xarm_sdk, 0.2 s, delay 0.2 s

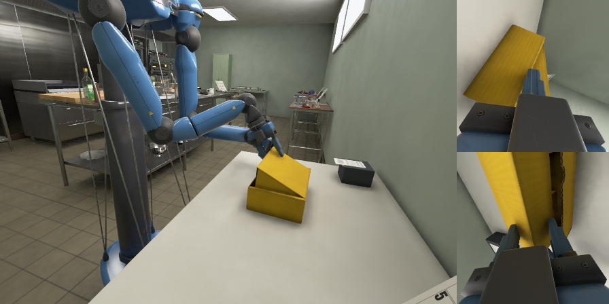R 540 71 124, 55 0 -83, -83 0 -55, 52. L 568 146 89, 79 -58 -20, 25 1 97, 0. Base. Camera 668 -730 400, -34 88 -32, 92 38 5
right.set_servo_cartesian([539.5, 70.6, 124.1, -146.3, 0.0, -90.3])
right.set_gripper_position(468)
left.set_servo_cartesian([567.6, 146.3, 89.4, 101.7, 8.6, 55.8])
left.set_gripper_position(0)
base.move(0.0, 0.0, 0.0)

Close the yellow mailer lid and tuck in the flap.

right.set_servo_cartesian([529.6, 70.8, 108.6, -159.9, 0.0, -90.3])
right.set_gripper_position(466)
left.set_servo_cartesian([567.7, 146.4, 85.5, 102.4, 8.6, 55.8])
left.set_gripper_position(4)
base.move(0.2, 0.0, 0.0)
